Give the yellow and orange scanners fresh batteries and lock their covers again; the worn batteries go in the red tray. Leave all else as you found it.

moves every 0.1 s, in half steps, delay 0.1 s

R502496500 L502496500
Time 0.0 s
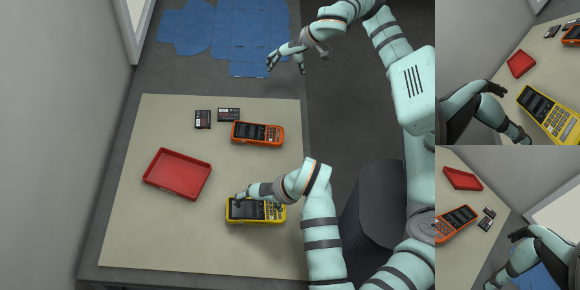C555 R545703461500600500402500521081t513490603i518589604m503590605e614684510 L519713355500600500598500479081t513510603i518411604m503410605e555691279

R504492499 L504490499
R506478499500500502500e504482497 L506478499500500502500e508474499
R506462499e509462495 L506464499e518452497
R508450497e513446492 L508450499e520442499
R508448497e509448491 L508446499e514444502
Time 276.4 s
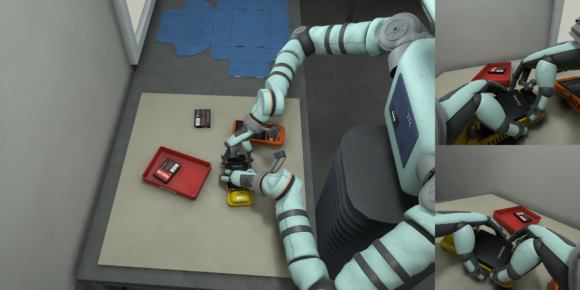C555 R507736399504587451400502496039t512505605i512577605m505536560e562700489 L508739394495577563600504503065t516497605i521421606m504418605e548700295

R498494504498500498500
R498492504t501509500i501488501m500500499
R500492504t501511500i501488500
R500492502t501512500i501487500
R500496502i501486500
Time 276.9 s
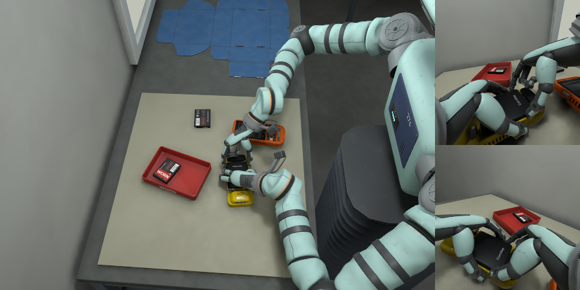C555 R507735399505587450400503496034t513509605i513574605m505536560e561700490 L508739394495577563600504503065t516497605i521420606m504418605e548700295

Rt500505499i500491499
Rt500506499i500491499
hold
R502502504500500502500t500502500i500495500
R502500504500500504500t499495500i499502500m500500502
R502504504t499489500i499507500m500500503
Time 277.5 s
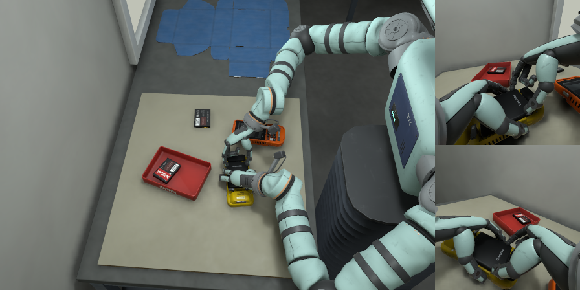C555 R507734399503587450400501496030t514512605i513571605m505536560e561700490 L508739394495577563600504503065t516497605i521420606m504418605e548700295

R500508504t499488500i499508500
Ri500507500
R498504502t500497500i500504500
Ri500501500
Rt500504500i500495500
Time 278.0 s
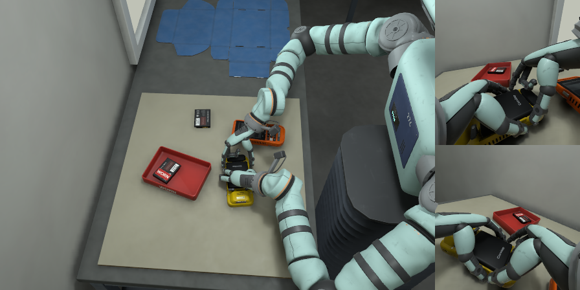C555 R507735399503587450400501496047t513500605i513581605m505536562e562701490 L508739394495577563600504503065t516497605i521420606m504418605e548700295

R500500504
Rt500504500i500495500
Rt500504500i500500501
Ri500500501
Rt500503500
Rt500505500i500494500
Rt501520498i501477499m500500498
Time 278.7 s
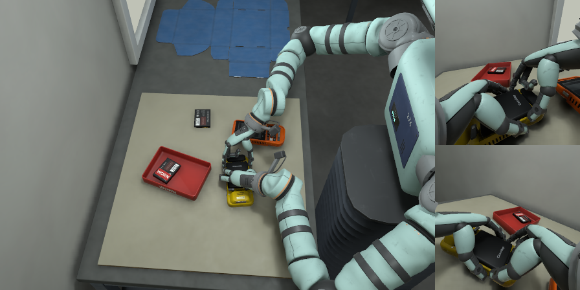C555 R508736400503587450400501496039t513506605i513578606m505536562e562701490 L508739394495577563600504503065t516497605i521420606m504418605e548700295

Rt503535493i503463495m500500497
Rt503539490i504459492
Rt503540489i504458490m500500497
Rt502536488i502463489
Rt500530491i500468492m500500497 L500520508
Rt498522494i496477495
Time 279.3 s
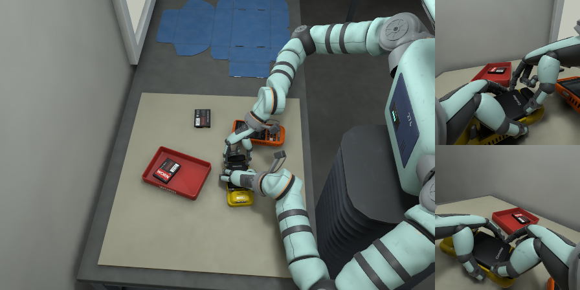C555 R507735400502587450400501497028t516513605i519570607m505537558e562700490 L508739394495577563600505503065t516497605i521421606m504418605e548700295

Rt497513498i494485498m500500497
Rt499508499i496490499
Rt499505499i497493499m500500498
R498504504t500503500i499495500
R498496504t499497500i499500500m500500503
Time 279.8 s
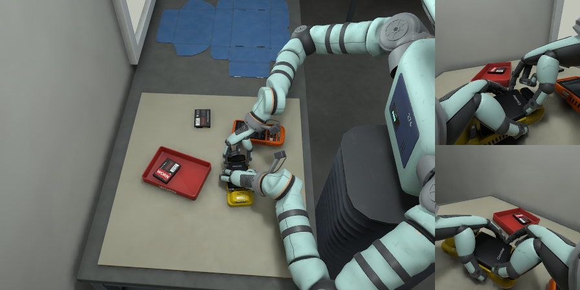C555 R508734399503586450400501496029t514513604i515571606m505537554e562700490 L508740394494577563600505503065t516497605i521421606m504418605e548700295

R498494504t499493500i498502499m500499506
R500496502t499486500i498509499m500499506
R500496502i498509499m500501505
Ri499506500m500501503
hold
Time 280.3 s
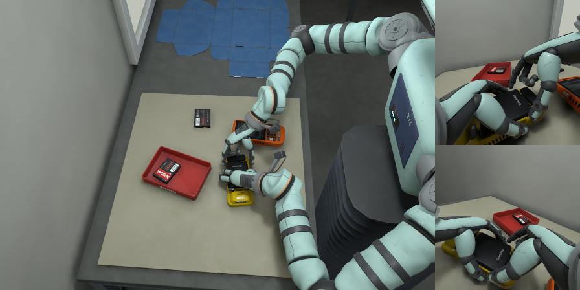C555 R508734400503587450400501496043t513501605i513578605m505536561e562700490 L508739394495577563600505503065t517497605i521420606m504418605e548700295

hold
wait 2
R498502502
R498506502
R500508502
R500508504
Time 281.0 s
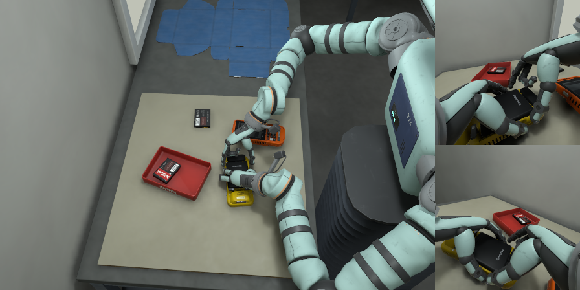C555 R507734400503587450400501496048t513498605i513580605m505537562e562700490 L508739394495577563600504503065t517497605i521420606m504418605e548700295

hold
R498502502
hold
hold
hold
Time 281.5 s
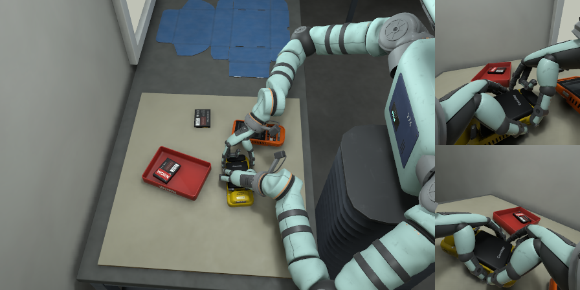C555 R508736400503587450400501496048t513498605i513580605m505537562e562701490 L508739394495577563600504503065t517497605i521420606m504418605e548700295

hold
hold
R498500504
R496500504
R496500504
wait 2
Rt500502500i500498500
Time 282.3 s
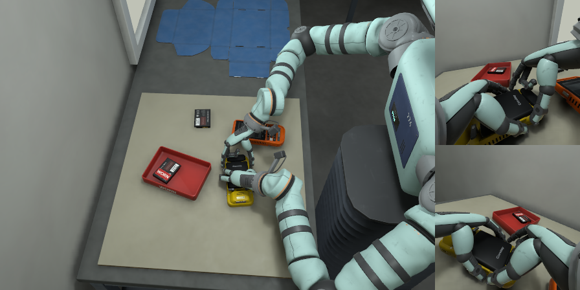C555 R507736400503587450400501496048t513498605i513580605m505537562e562701490 L508739394495577563600504503065t517497605i521420606m504418605e548700295

Rt500505500i500493500
Ri500496500
Rt500504500i500499500
Rt500504500i500501500
Rt500504500
Rt500512500i500486500m500500499
Rt501527497i502470497m500500497
Rt503541490i504458490
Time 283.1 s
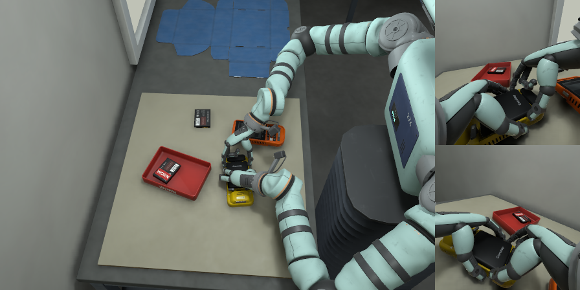C555 R507736400503587450400501496039t513505605i513576605m505537562e562701490 L508740394495577563600505503065t517497605i521420606m504418605e548700295

Rm500500497
Rt502541489i503459489m500500497
Rt501535489
Rt501528493i502471493m500500497
Rt501520496i503479497
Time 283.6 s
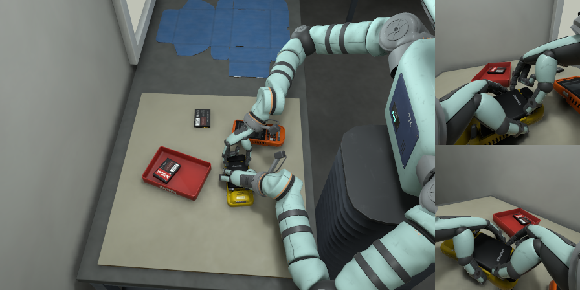C555 R507734399503586450400500495030t513511605i511569605m505537557e562700490 L508740394495577563600504503065t517497605i521421606m505417605e548700295

Rt500512498i502487499m500500498 L500520508
Rt499513498i500486498m500500498
Rt501531491i503468491m500501499
Rt503543483i505456483
Rt503544483i504456482
Rt503545482i504455481
Rt503545481
Rt503546480i505453480
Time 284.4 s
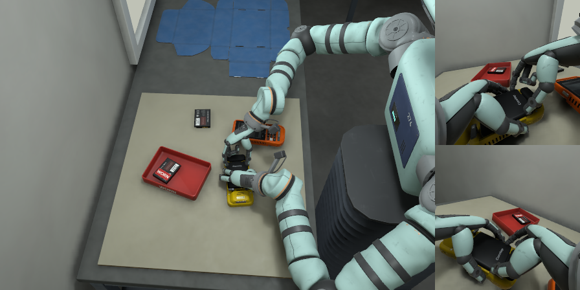C555 R507735400503587450400500496030t515512605i514570606m505538554e562700490 L508740394495577563600505503065t517497605i521420606m505417605e548700295

hold
Rt503547478i505452478
hold
Rt504548477i506450477
R498506502t504549476i506449476m500500499
R498504502t504549475i506449475
R498502502i506448474
R496500502t505550474i507447473
R496498502t505550473
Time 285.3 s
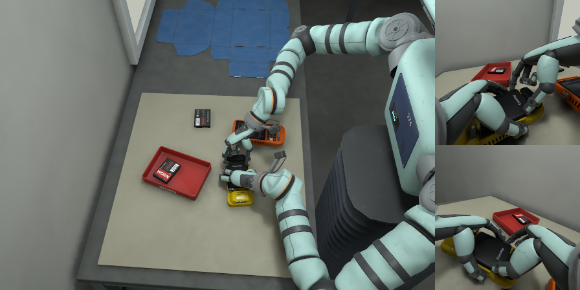C555 R507735400503587450400501496029t514513605i514571605m506538553e562700490 L508740394494577563600505503065t517497605i521421606m505417605e548700295

Rt505551472i507446472
Rt506552471i508445471
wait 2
R496498504
R496496504
R496496504
R496496504
R496494504
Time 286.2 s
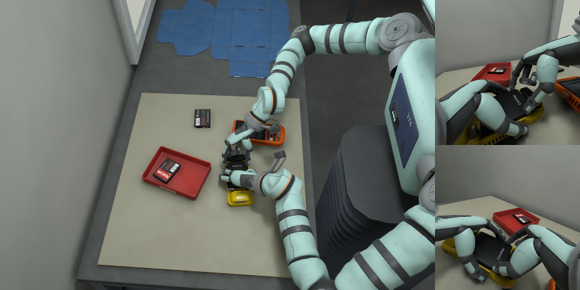C555 R507734400503587450400501495028t514514604i513572605m506538553e562700490 L508740394494577563600505503065t517497605i521421606m505417605e548700295

hold
hold
R496492504
hold
R496490504 L502520506
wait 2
R498490504
R498488504
hold
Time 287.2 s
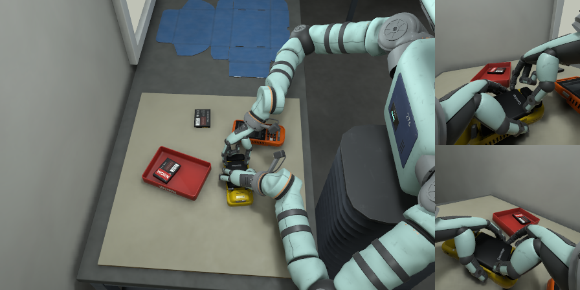C555 R507734400504587450400502496027t513516604i512572605m506538553e562700490 L508740394494577563600505503065t518496605i522420606m505417605e548700295

R496488504
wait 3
R496486506
hold
R498486506
Rt506533474i507468475m500500499
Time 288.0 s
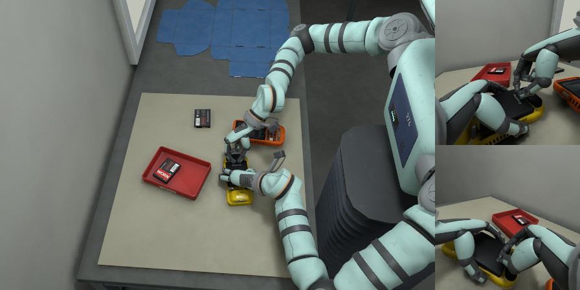C555 R507732400503587450400501496000t514538598i515543599m506538553e562699490 L508740394494577563600505503065t518496605i522420606m505417605e548700295

Rt500489507i497513507m500499509
Rt503486509i496516509
Rt504485510i496517511
Rt505488506i498510506 L500498502500500500500
Ri499504503
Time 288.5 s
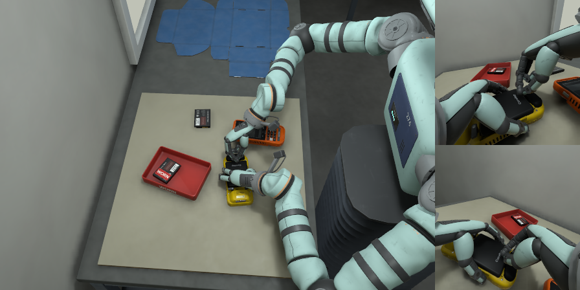C555 R507732400503587450400501496000t507538601i515541602m506536562e561699491 L508740394494577563600505503065t518496605i522420606m505417605e548700295

Rt502500501i500497501
Rt501502500i501496500 L502502500
Rt501504500i501496499
Rt502517493i503483492m500500499 Lt503443478i497540493m500523497
R502496502t501511496i501489496 Lt500470496i498520500m500511500
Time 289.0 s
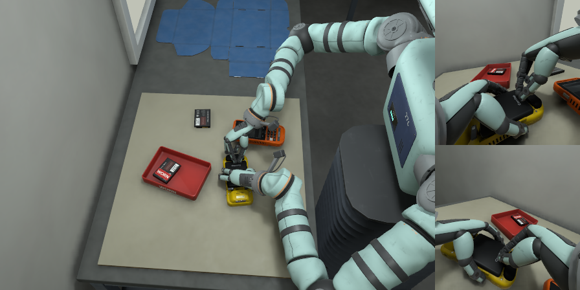C555 R507732401503587450400501496000t513533605i514544606m506537562e562699491 L507739394493577564600506503065t516497605i520421606m503418605e549701295

R502490504t500490501i499511502m499500500 Lt500501500i501500500m501500500
R500488504500500502500t500468501i498532501m500500501 Li501499500m501499500
R500488502t500464500i498537500m500500501 Lt500501500i500499500m500499500
R502490502t500473499i499527499 L502494502t500501500i499499501m500498500
Ri501512498 L504482500t500502500i499498500m500497500
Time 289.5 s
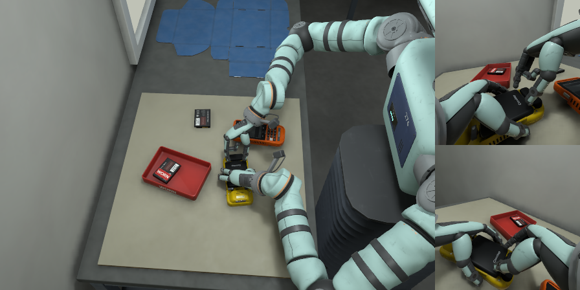C555 R507730401502587450400500496030t512511606i512569607m505537562e562698492 L507739394494577563600505503071t517500605i520417605m504416605e549701295

Ri501503499 L502456498500502500500t498511498i499495499m500495500
L500430496498506504500t497510499i499496499e480452490
L502436490496514508500
L502466482494524514500t498502500i499498499
L502488478494530516500
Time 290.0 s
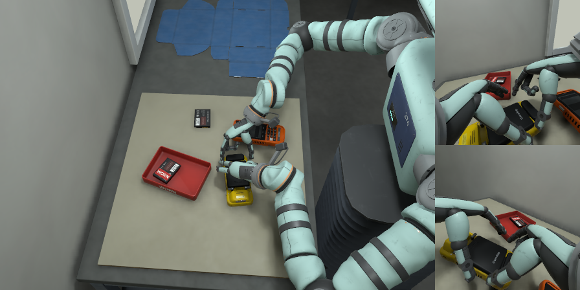C555 R507730402502587450400500496048t512498605i513580605m505537562e562697492 L507728393495578562600508498081t514510603i519412605m503411605e546692292

L502494476494530516500t499500500
L500494476494530518500
L500496478494532518500
L502496478494532516500
L502496478494530516500
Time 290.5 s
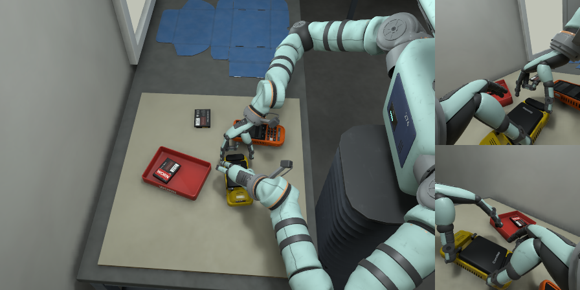C555 R507730402502587450400500496049t512498605i513580605m505537562e562697492 L507726387499581558592523468081t513511603i518411604m503410605e549683283

L502496478494530516500
L502496478494530516500
L502494478494530516500
L502494478494530518500
L502494478492530518500
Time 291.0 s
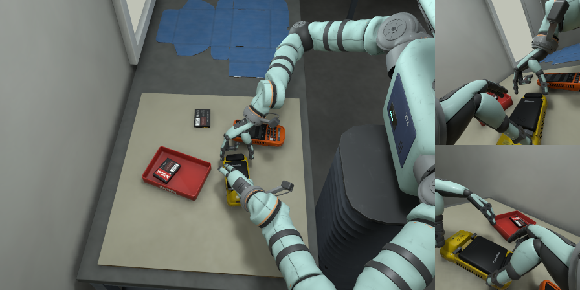C555 R507730401502587450400500496049t512498605i513580605m505537562e562697492 L508726380502585553574534442081t513511603i518411604m503410605e549672279

L502496480492530516500
L502496480494530516500
L502496478494532516500
L502494478492532516500
L502494478492530516500
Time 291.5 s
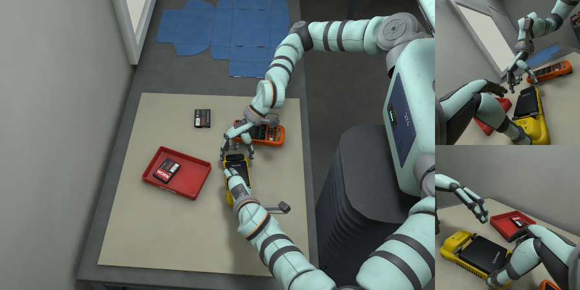C555 R507730402502587450400500496049t512498605i513580605m505537562e562697492 L507725374502588547547540422081t513511603i518411604m503410605e548659281

L504496478492530516500
L504496478494530516500
L502494480494530518500
L502494480492530518500
L502496484494522512500
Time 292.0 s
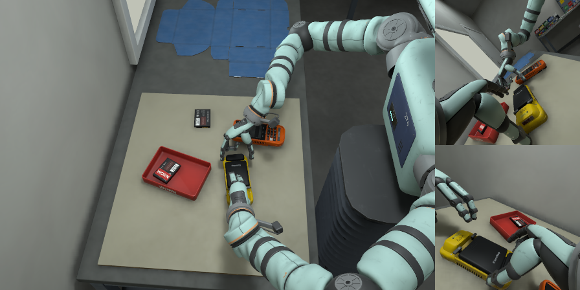C555 R507730401502587450400500496049t512498605i513580605m505537562e562697492 L507725367500591541515540410081t513511603i518411604m503410605e547652283

L502498494498510504500
hold
hold
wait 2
R504496500
R506494500
